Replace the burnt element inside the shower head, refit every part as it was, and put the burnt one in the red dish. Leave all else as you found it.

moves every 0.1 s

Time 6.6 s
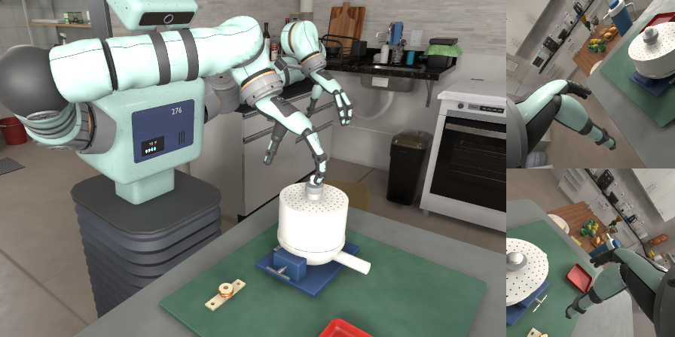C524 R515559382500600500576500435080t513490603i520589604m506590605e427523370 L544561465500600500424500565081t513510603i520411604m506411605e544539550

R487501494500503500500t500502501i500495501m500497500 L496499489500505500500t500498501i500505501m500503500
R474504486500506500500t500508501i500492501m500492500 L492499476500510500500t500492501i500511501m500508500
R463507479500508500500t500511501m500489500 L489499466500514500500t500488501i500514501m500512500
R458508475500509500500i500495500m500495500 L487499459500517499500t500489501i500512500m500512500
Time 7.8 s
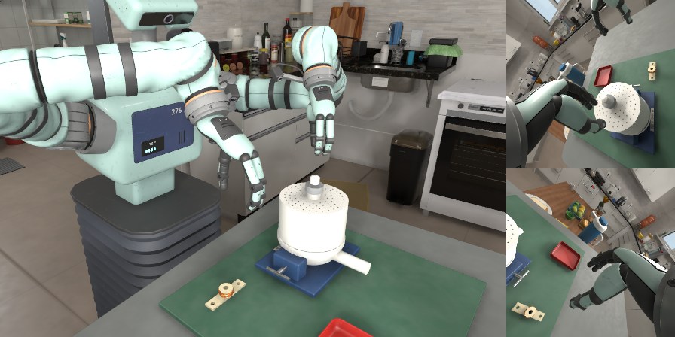C524 R493563370500600500563500423061t513502605i520576605m505576605e407524364 L530562415500600501488499599028t513482604i520443606m505441605e549553501

Rt500501500i500499500m500499500 L490499469499514500500t500499500i500500499m500502500
Rt500499500i500502500m500501500 L493499478499510500500i501500500m500501500
L497499490t500495500i500502500m500501500
R500498502 L500499499499501499500t500498500i500499500
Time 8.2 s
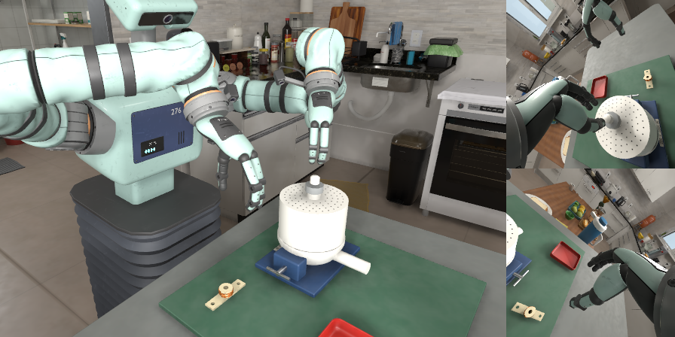C524 R493563370500600500563500423063t513501605i520577605m505577605e407524364 L528563407500600501501499600023t513480604i520445605m505443605e545555491

Lt500498500i499500500
Lt500499500i500498500
L499498501
hold
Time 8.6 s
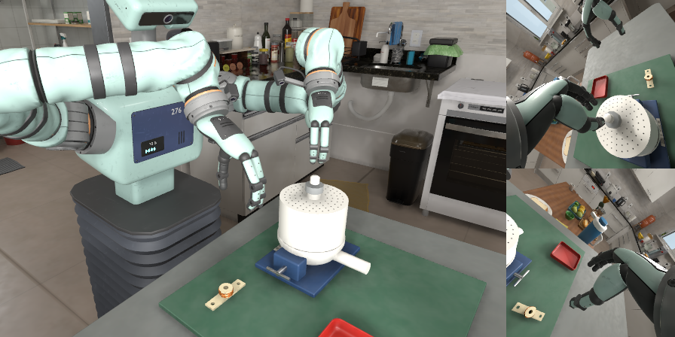C524 R493563370500600500563500423064t513501605i520578605m505577605e407524364 L528562407501600500501500600023t513479604i520443605m505443605e545555491

R500499501
hold
hold
L500508502
L501517502
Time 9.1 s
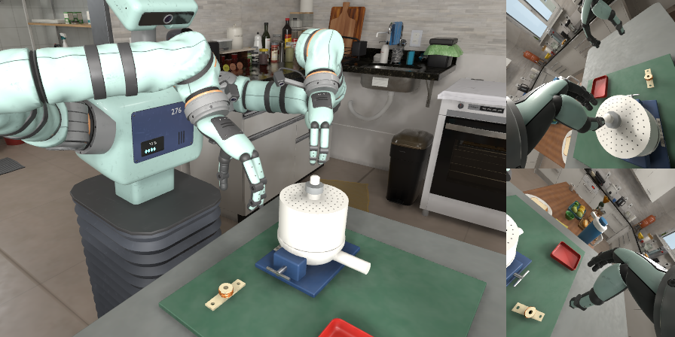C524 R494563370500600500563500423064t513501605i520578605m505577605e407524364 L528564407501600500501500600023t513479604i520443605m505443605e546557491

R500498501 L501518502
L500516502500500501500
L499514501e499516500
L499512501
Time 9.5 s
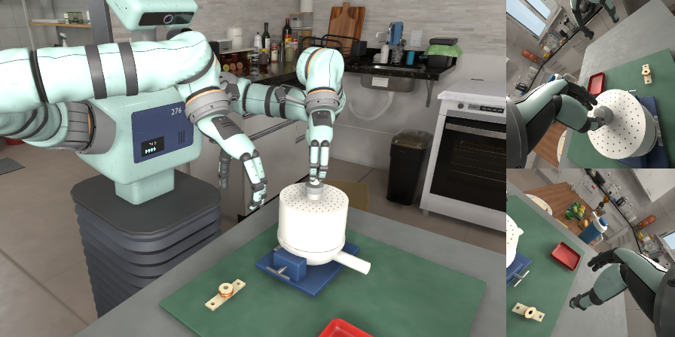C524 R494563370500600500563500423064t513501605i520578605m505577605e408524364 L528572407500600500501500600023t513479604i520443605m505443605e546563493

L500509501
L499506501
hold
Lm500499501
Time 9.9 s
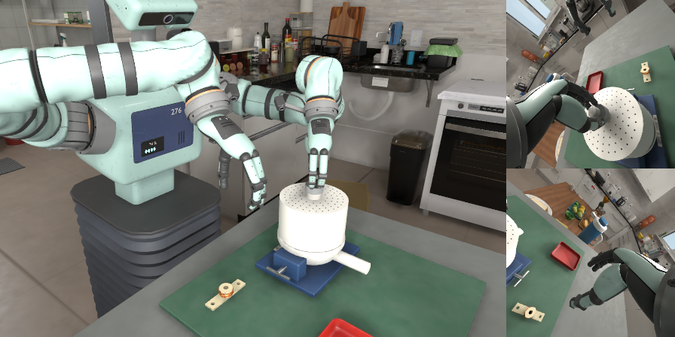C524 R494563370500600500563500423064t513501605i520578605m505577605e408524364 L528575407500600500500500600023t513479604i520443605m505444604e546565493

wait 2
L500499501
L500497501
hold
Lm500499501
hold
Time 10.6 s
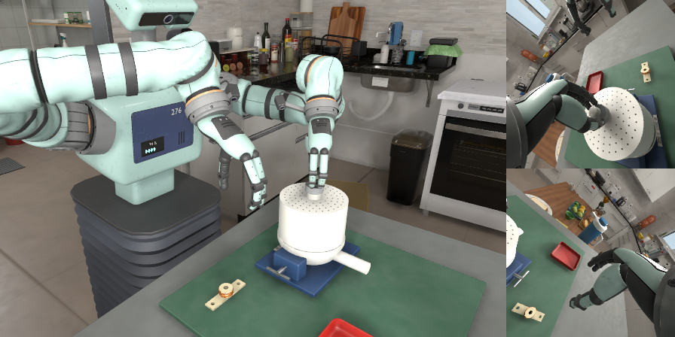C524 R494563370500600500563500423064t513501605i520578605m505577605e408524364 L528575407500600500501500600023t513479604i520443605m505443606e546565493

hold
hold
Lm500500499
L499498502
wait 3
L500498501t500495500i500505500m500504500
Li500509500
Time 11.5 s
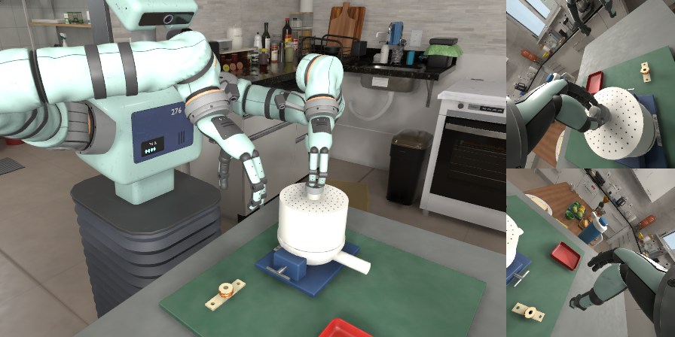C524 R494563370500600500563500423064t513501605i520578605m505577605e408524364 L528574407500600500500500600019t513476604i520445605m505445605e546565493

Li500504500m500504500
Lt500496500i500505500m500504500
Lt499496500i500499500m500504500
Lt499500500i500501500m500501500
Lt501492497i499505498m500503498
Lt502486495i498509497m500506497
Lt501488496i499507498m500505498
Lt501487496i499507498m500506498
hold
Lt501486495i498508497m499507497
Lt501485495
Li498509497
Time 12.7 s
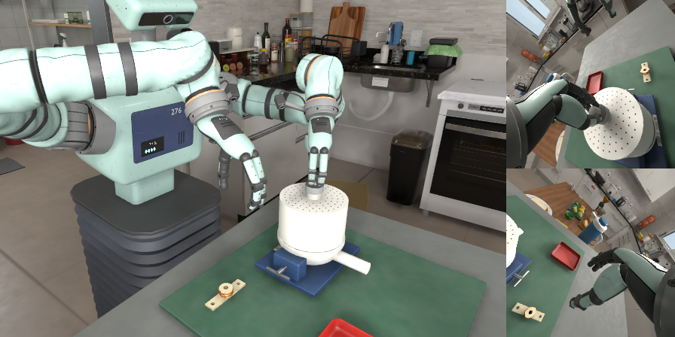C524 R494563370500600500563500423064t513501605i520578605m505577605e408524364 L528574407500600500501500600010t513472604i520450605m505449605e546565493

Lt501484494m500507497
L500497501
L500495501
L500494502t501483494m500508497
L500493502t502481493i498510496m500509496
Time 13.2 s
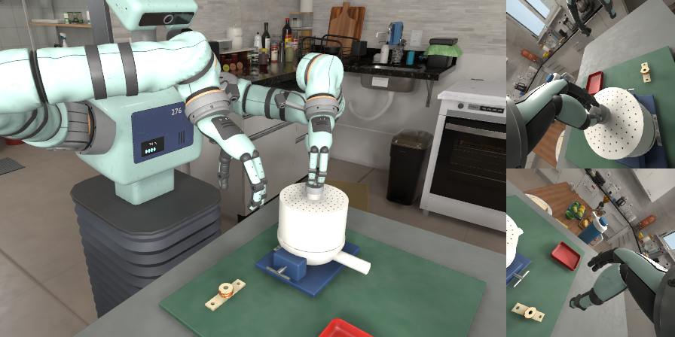C524 R494563370500600500563500423064t513501605i520578605m505577605e408524364 L528574407500600500501500600010t513472604i520449605m505449605e546564493

Lt502481492m499510495
Li498511496
Lt501481492
hold
L500493501
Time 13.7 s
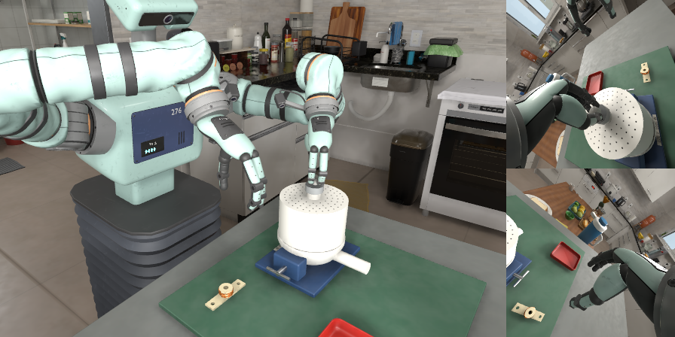C524 R494563370500600500563500423064t513501605i520578605m505577605e407524364 L528574407500600500501500600009t514471604i520450605m504449605e546564493

L500492501
L500491501
L500492501
L500495501t499486495i498508497m500508496
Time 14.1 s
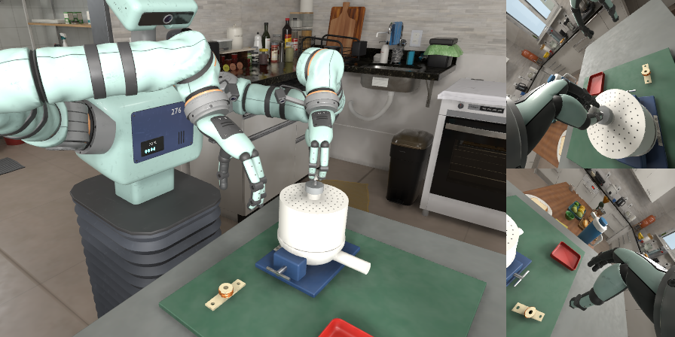C524 R494563370500600500563500423064t513501605i520578605m505577605e408524364 L528571407500600500500500600008t514471604i520451605m504449605e546563493

Lt498489496i499506498m501507497
L499498501
hold
hold
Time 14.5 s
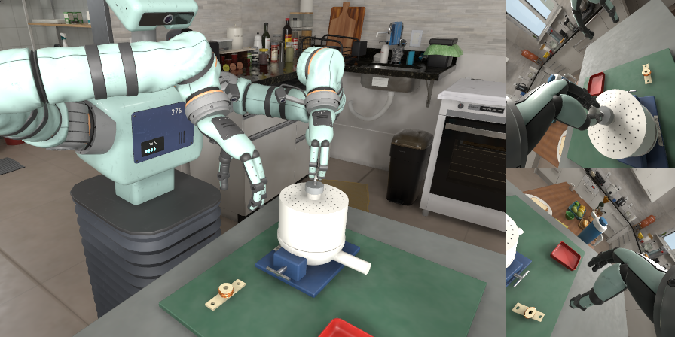C524 R494563370500600500563500423064t513501605i520578605m505577605e408524364 L528571407500600500500500600009t512472604i520451605m506448605e546562493

hold
hold
L500488501t501489497i499504499m499507497
L501479503t501491497
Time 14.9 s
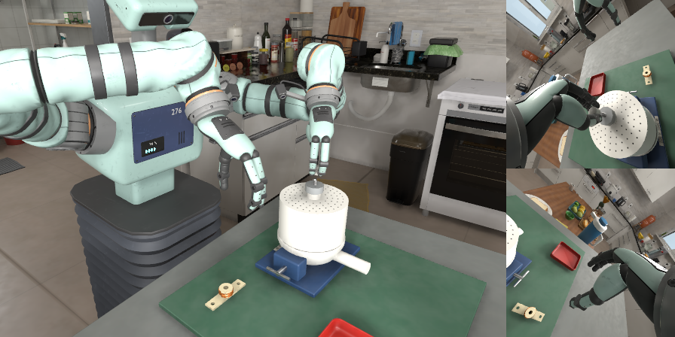C524 R494563370500600500563500423064t513501605i520578605m505577605e408524364 L529568407500600500501500600009t512472604i520451605m505448605e546561492

L508483509500496499500t501491498i499503499m500506498
R499499502 L517493515500491499500t501492498
R502504505 L526502521500486500500m500505498
R506509508500502500500 L532508526500483500500t501492498i499503499e508507527
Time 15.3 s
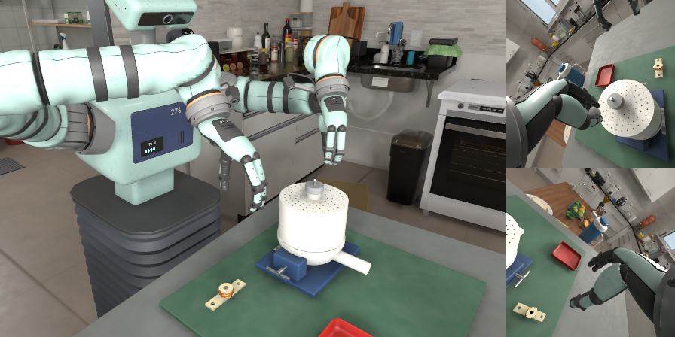C524 R494565371500600500563500422064t513501605i520578605m505577605e408524364 L538567414500600500484500599010t512472604i520451605m506448605e548558499

R512508513500504500500 L533512527500483500500
R516504518500506500500 L531514525500483500500
R519502523500508500500 L527518521500483500500t501493498
R522500526500509500500 L522523518500484500500i499502499
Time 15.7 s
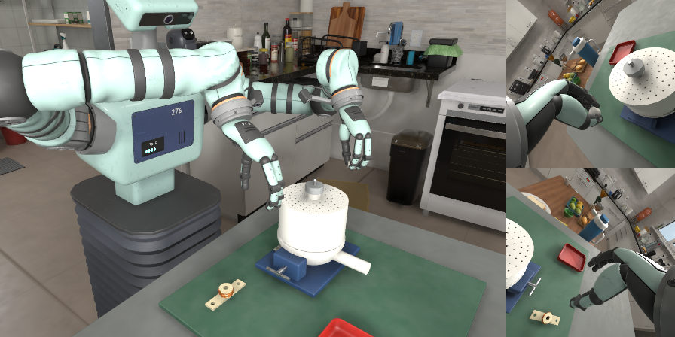C524 R503567380500600500555500416064t513501605i520578605m505577605e419523366 L551575424500600500459500591010t513473604i520451605m505449605e551561511

R524499527500509500500 L517533515500490500500
R524499527500509499500 L512542511
R524499527500509499500 L507548507e495535511
R524499527499509500500 L502549502
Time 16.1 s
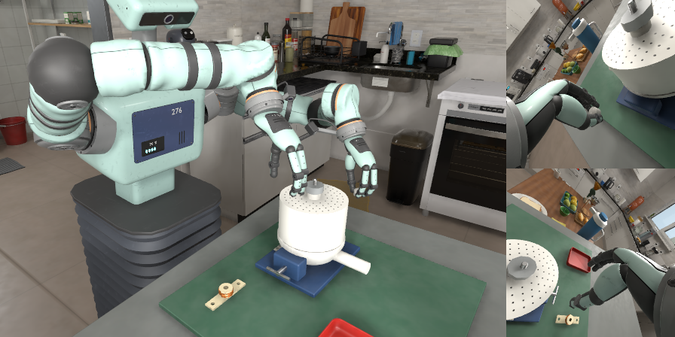C524 R514568391500600500542500409064t513501605i520578605m505577605e436521375 L556595428499600500454500589010t513473604i520450605m505449605e550572519

R523499527500509500500 L499548500
R522499526500508499500e532503526 L498545500
R520499524500507499500e529505525 L498536500
R518499521500507499500 L498527500t501492498i499504499
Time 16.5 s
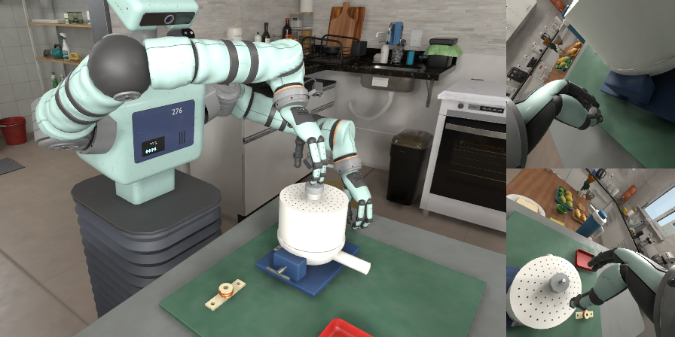C524 R525568403500600500530500405064t513501605i520578605m505577605e450520387 L556613428500600500454500589010t513473604i520450605m505449605e547585521

R514499517500506499500 L498519500
R510499513500504500500 L498513500t501491497
R505498506 L498506500
hold
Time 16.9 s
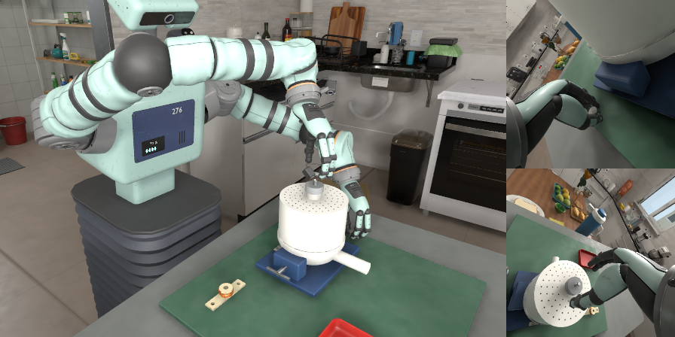C524 R529568407500600500525500403064t513501605i520578605m505577605e456520395 L556619428500600500454500589010t513472604i520450605m505449605e546588522

R498499499500500499500 Lt500490497i499505498m500506497
hold
hold
Lt501490497
hold
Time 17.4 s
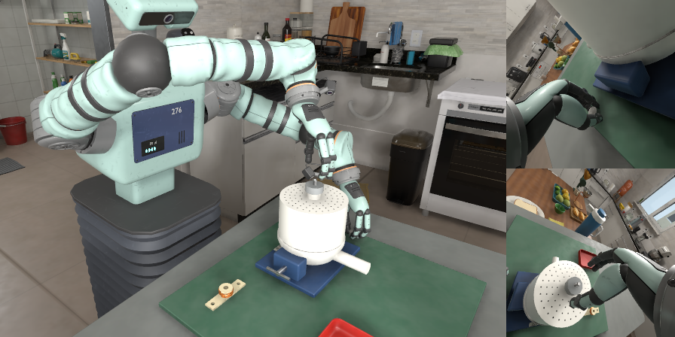C524 R529568407500600500525500403064t513501605i520578605m505577605e456521395 L556619428500600500454500589010t513472604i520451605m505449605e546588522

hold
R498498499
hold
hold
hold
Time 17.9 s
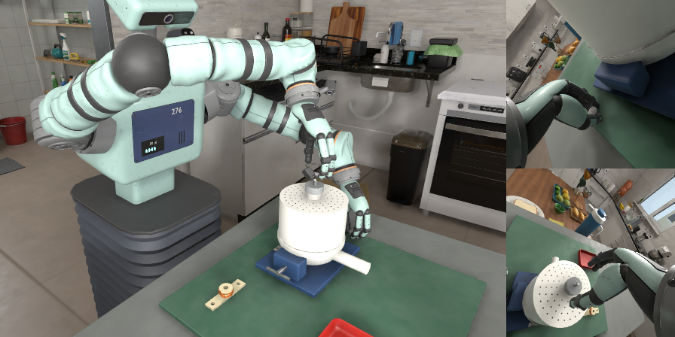C524 R529568407500600500525500403064t513501605i520578605m505577605e456521395 L556619428500600500454500589010t513472604i520451605m505449605e546588522

R498507500t500503500i500495500m500495500 L499499500500501500500t501495499i500502500m500503499
R497515500 Lt499500500i500501500m500501500
R498518500i500495500m500495500 Lt500501500i500499500m500499500
R499517500t500503500i500495500m500495500 L499499500500499499500t500502500i500498500m500498500
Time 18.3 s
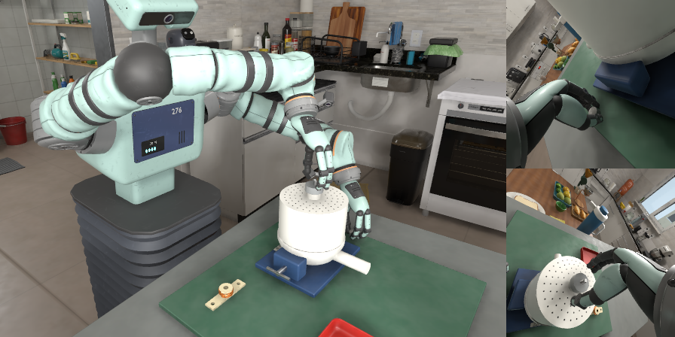C524 R529575407500600500525500403056t513504605i520572605m505572605e457523393 L556619428500600500454500589012t513473604i520450605m505447605e546588522

R498513500i500495500m500495500 L499498501t500502500i500497500m500498500
R498509500t500503500i500495500m500495500 L499497501t500503500i500497500m500497500
R498504500t500503500i500495500m500495500 Lt500509500i500491500m500493500
R498500500t500503500i500495500m500495500 L498497500t500507500m500495500
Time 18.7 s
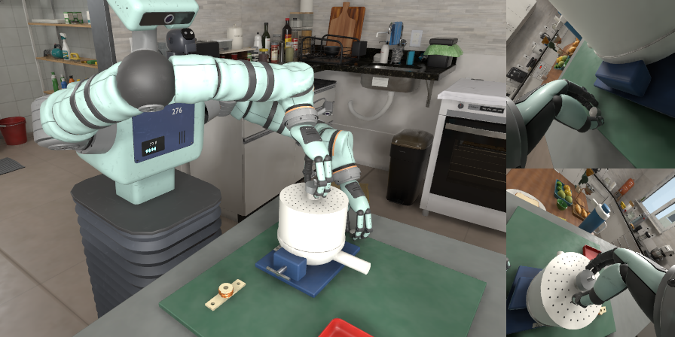C524 R528579407500600500525500403047t513507605i520567605m505567605e457526393 L556618428500600500454500589020t513477604i520446605m505443605e546588522

Rt500503500i500495500m500495500
Rt500503500i500495500m500495500 Lm500499500
Rt500503500i500495500m500495500
Rt500504500i500495500m500495500
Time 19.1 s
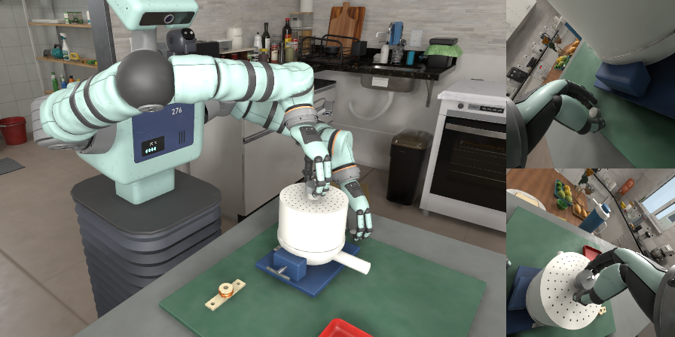C524 R528579407500600500525500403037t513511605i520561606m505561606e457526393 L556618428500600500454500589029t513481604i520440605m506440605e546588522

Rt500505500i500499500m500500499
Rt500505500m500501500
Rt500506500i500501500m500501500
Rt500506500
Rt500506500
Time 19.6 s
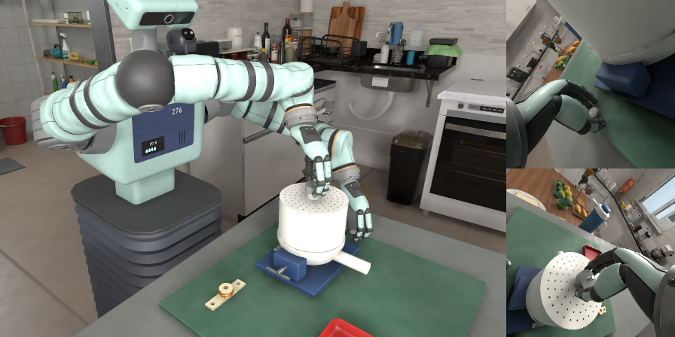C524 R528579407500600500525500403031t513518605i520561606m505562606e457526393 L556618428500600500454500589029t513481604i520440605m506440605e546588522

Rt500501500i500498500
Rt500505499i500496499m500496499 L498498499
Rt500510497i499493498m500494498
Rt501513497i499492499m500493498
Rt501513497i499493499
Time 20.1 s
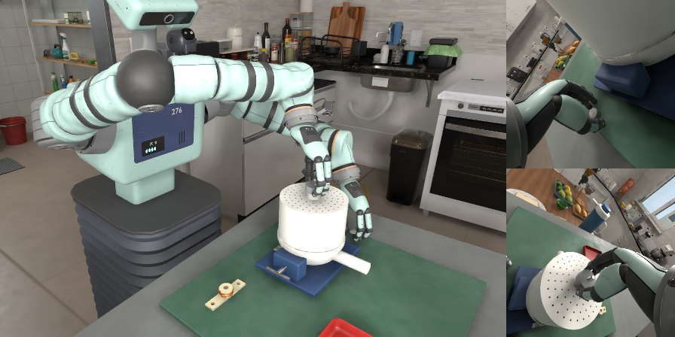C524 R528579407500600500525500403028t513519605i520560606m505560605e457526393 L556618428500600500454500589029t513481604i520440605m506440605e546588522

hold
hold
R499499500500482500500t502516496i499492498m500493498
R499499500500465500500t502517496i499491498m500492498e483510472
R498498500500459500500 L498498499
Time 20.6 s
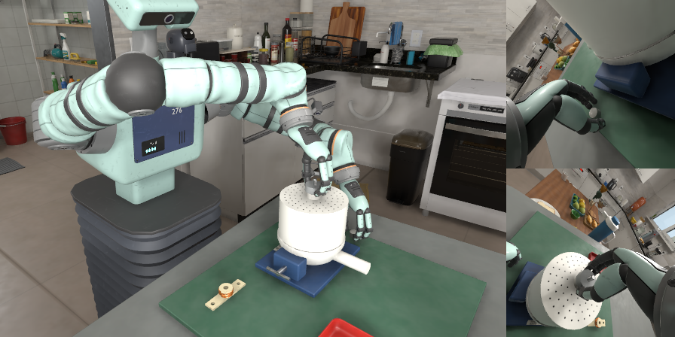C524 R528579407500600500550500413028t513519604i520560606m505560605e453527387 L556618428500600500454500589029t513481604i520440605m506440605e546588522

R499498500500458500500
R499499500501459500500e479521471
R499499501501462500500
R499499501500477500500
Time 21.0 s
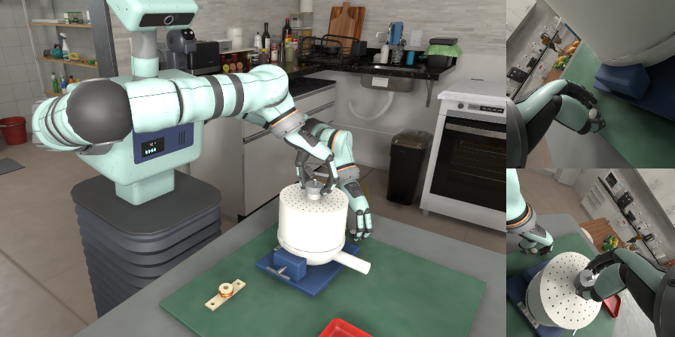C524 R528579407500600500591500459027t513519605i520559606m505559605e444535375 L556618428500600500454500589029t513481604i520440605m506440605e546588522

R499498501500492499500
hold
R499499501
Rt500513497i499493498m500495498
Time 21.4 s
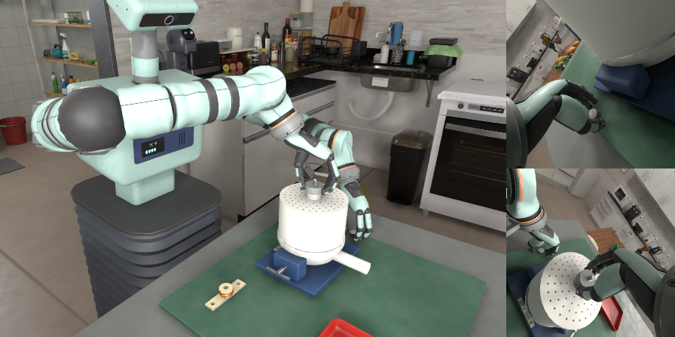C524 R528579407501600500594499466027t513519605i520559606m505559605e443536373 L556618428500600500454500589029t513481604i520440605m506440605e546588522

R499499501500501501500t500504499i500498499m500498499
Rt500499500i500501500m500501500
Rt500499500i500501500m500501500
Rt500498500i500502500m500502500
R500498500t500498500i500502500m500502500
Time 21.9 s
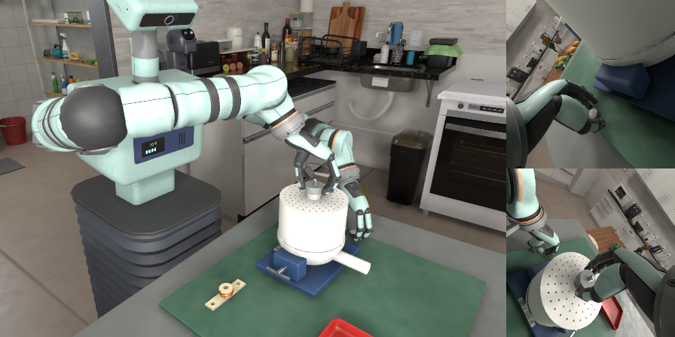C524 R528579407500600500594500465032t513517605i520561605m505561605e444535374 L556618428500600500454500589029t513481604i520440605m506440605e546588522

R501498499t500494500i500505500m500506500
R501499499t500492500i500507500m500507500
R501499497t500494500
R504498489t500498500m500502500
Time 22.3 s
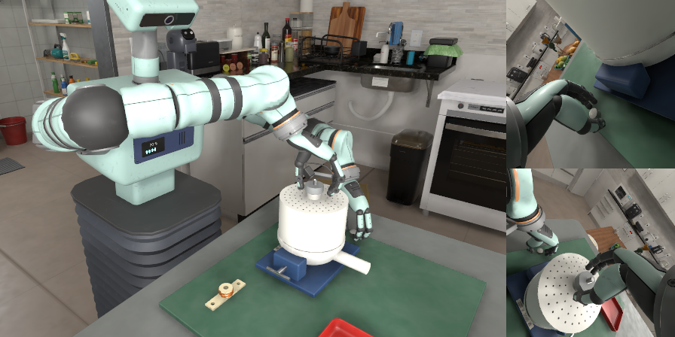C524 R529579406500600500594500465046t513510605i520568605m505568605e444536374 L556618428500600500454500589029t513481604i520440605m506440605e546588521

R507497481i500501500
R512498482
R518498489t500504500
R521499501t501506500
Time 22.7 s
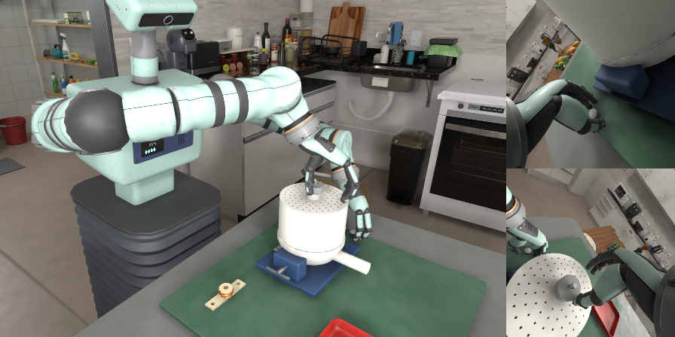C524 R535578399499600500594501465050t510506605i520569605m505569605e446537375 L556618427500600500454500589029t513481604i520440605m506440605e546588521

R519499513500500499500t503506500
R509498522
R497498526t506501500
R485498520t505497500 L498498501500500500500
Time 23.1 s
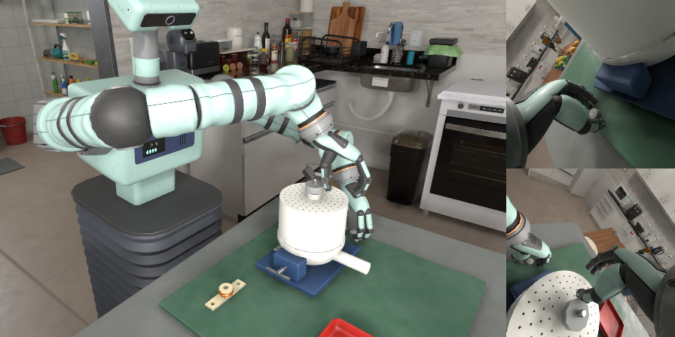C524 R540578406500600500594500465039t512517604i520569605m505569605e451536380 L556618428500600500454500589029t513481604i520440605m506440605e546588522

R476499511t503494500
R476499497t500492500
R481499487t498493500 L498498499
R490499481t495494500
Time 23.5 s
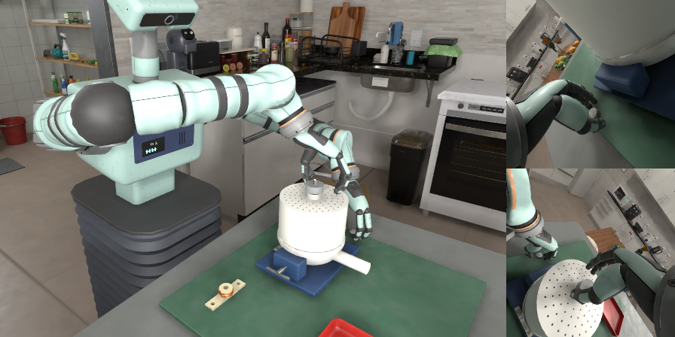C524 R532578407501600500594500465047t518509604i520569605m505569605e445535375 L556618428500600500454500589029t513481604i520440605m506440605e546588521

R500499478t494498500
R510499482t494502500
R517499489t496505500
R520499501t498507500e518508512
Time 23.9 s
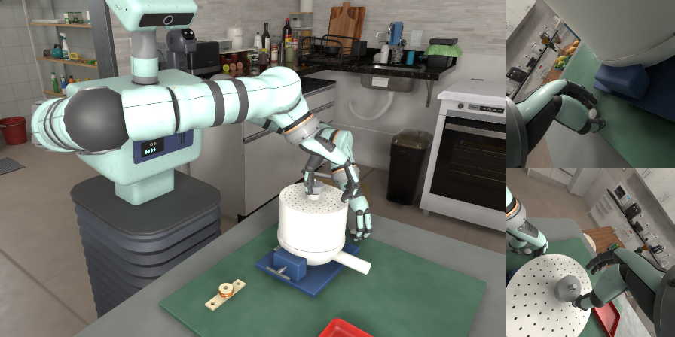C524 R535578399500600500594500465052t510504604i520569605m505569605e445536375 L556618427500600500454500589029t513481604i520440605m506440605e546588521

R518499514t501507501
R508498522t504506501
R497499525t507502501
R485499520t507497501
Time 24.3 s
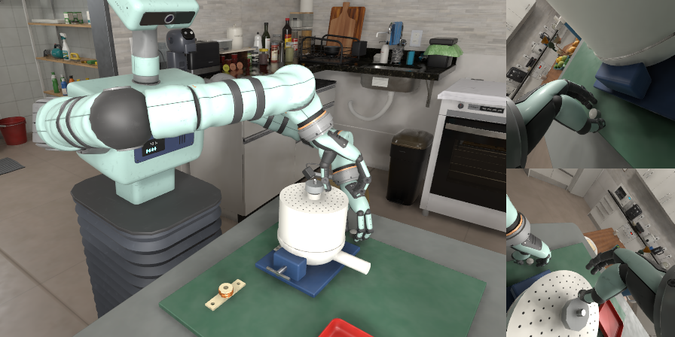C524 R540578404500600500594500465039t508517604i520569605m505569605e451537380 L556618427500600500454500589029t513481604i520440605m506440605e546588522

R477499511t505492501
R476499497t501491500
R480499486t499491500
R489500480t496493500
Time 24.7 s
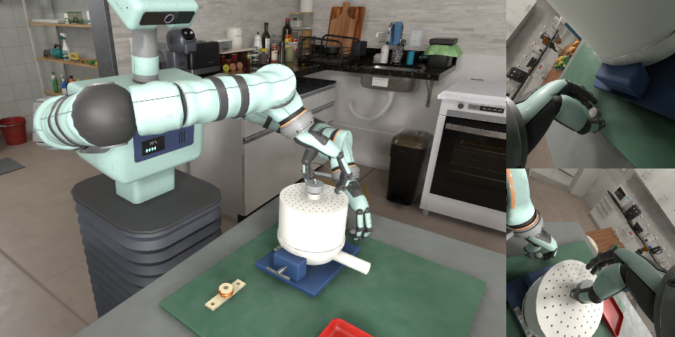C524 R532578407500600500594500465047t519509605i520569605m505569605e445535375 L556618428500600500454500589029t513481604i520440605m506440605e546588521

R499500479t493497500
R510499483t493502500
R517498489t495505499
R519498502t498507500
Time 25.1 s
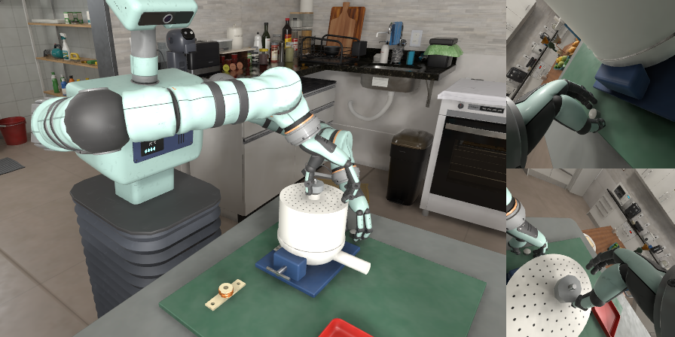C524 R535578399500600500594500465052t510504604i520569605m505569605e446537375 L556618427500600500454500589029t513481604i520440605m506440605e546588521

R517498513t501508500
R508498521t504506500
R497499526t507503500
R485499521t508497501
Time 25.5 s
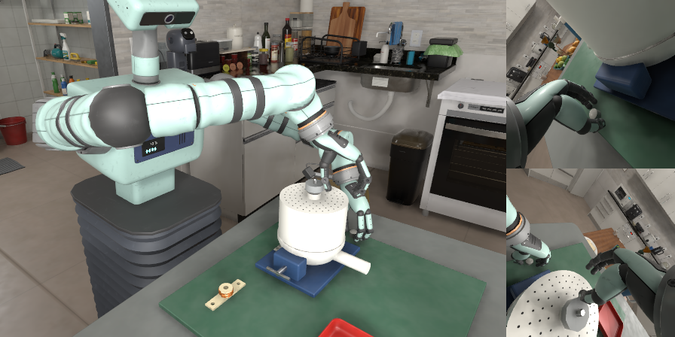C524 R540578406500600500594500465037t509519603i520569605m505569605e451536380 L556618427500600500454500589029t513481604i520440605m506440605e546588522

R476500511t506491501
R475500497t502490501e487503487
R480499488t499491501
R488499490t496493500
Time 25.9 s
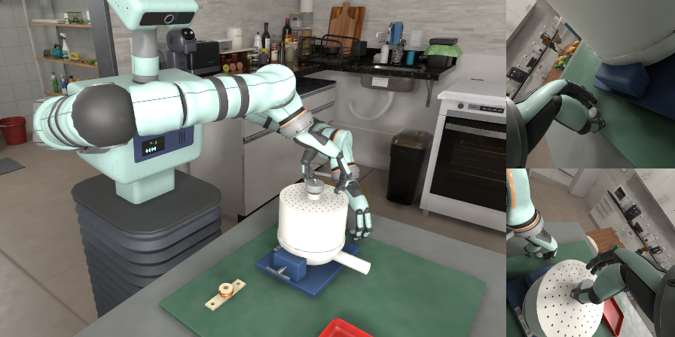C524 R532578407500600500594500465047t519509604i520569605m505569605e446536375 L556618428500600500454500589029t513481604i520440605m506440605e546588521

Rt494497500
Rt496500500
Rt498503500
hold
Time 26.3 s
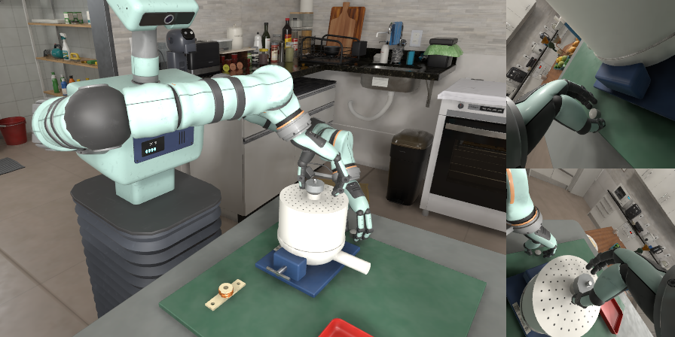C524 R531578406500600500594500465049t513507605i520569605m505569605e445535375 L556618428500600500454500589029t513481604i520440605m506440605e546588521

Rt500504500
Rt500504500
hold
R499499497t500504500
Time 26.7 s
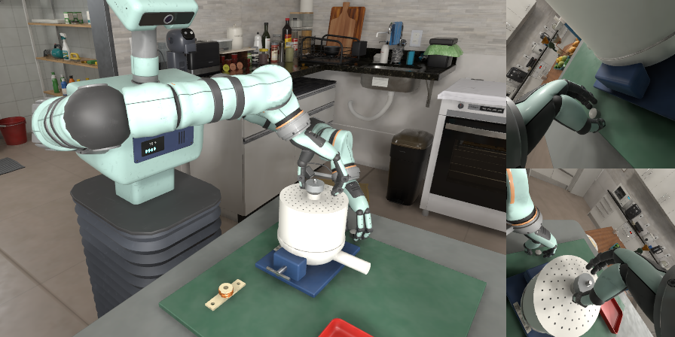C524 R531578406500600500594500465048t513508605i520569605m505569605e445535375 L556618428500600500454500589029t513481604i520440605m506440605e546588521

R501498490
R504497483
R511498484t500506500
R518499491t502506500
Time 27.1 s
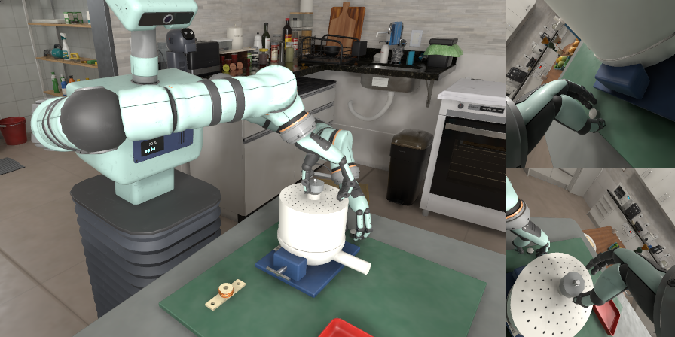C524 R532578401500600500594500465048t511508604i520569605m505569605e444536374 L556618428500600500454500589029t513481604i520440605m506440605e546588521

R520499503t503505500
R517498514t503502500
R506498522
R494498523t503497500
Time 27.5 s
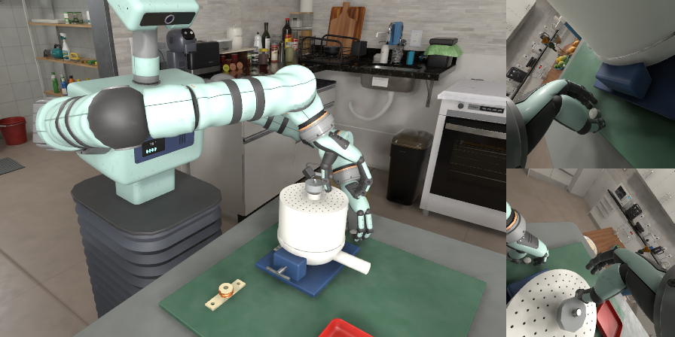C524 R541578404500600500594500465040t513516604i520569605m505569605e451536379 L556618428500600500454500589029t513481604i520440605m506440605e546588522

R484499517t501494500
R478499507t499493500
R478498495t498494500
R481499489
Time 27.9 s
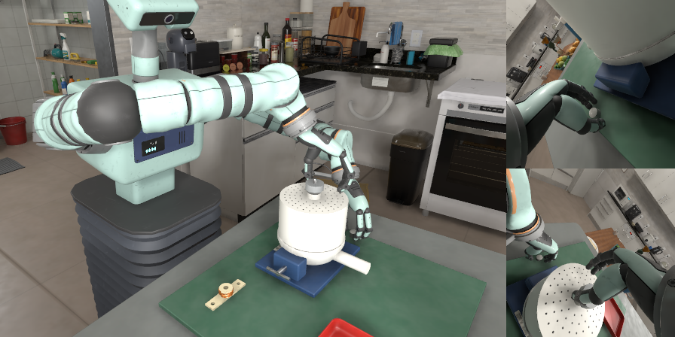C524 R533578408500600500594500465047t516508604i520569605m505569605e447535377 L556618428500600500454500589029t513481604i520440605m506440605e546588521

R485499493t496499500
R489498500t497501500
R493497503t499502500
hold
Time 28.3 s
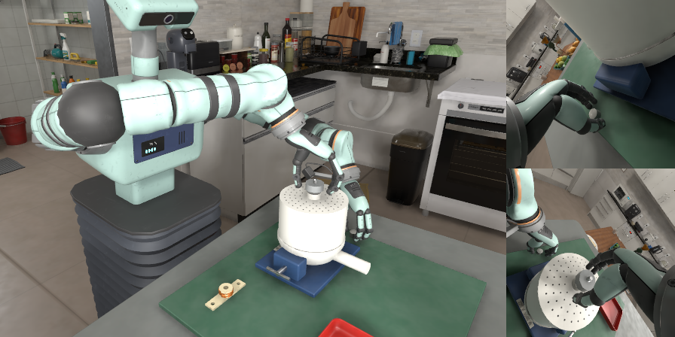C524 R529578407500600500594500465048t512508604i520569605m505569605e443534374 L556618428500600500454500589029t513481604i520440605m506440605e546588521

hold
hold
Rt501504500i500497500m500497500
Rt501505500i500495500m500495500
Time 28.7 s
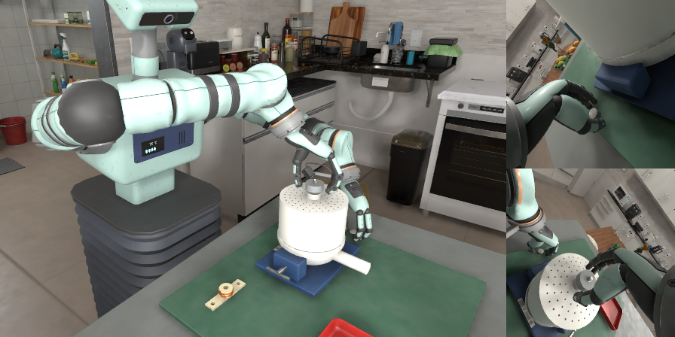C524 R528578407500600500594500465043t512511604i520567605m505567605e443534374 L556618428500600500454500589029t513481604i520440605m506440605e546588521

Rt500505500i500495500m500495500
Rt500504500i500495500m500495500
Rt500504500i500495500m500495500
Rt500504500i500495500m500495500
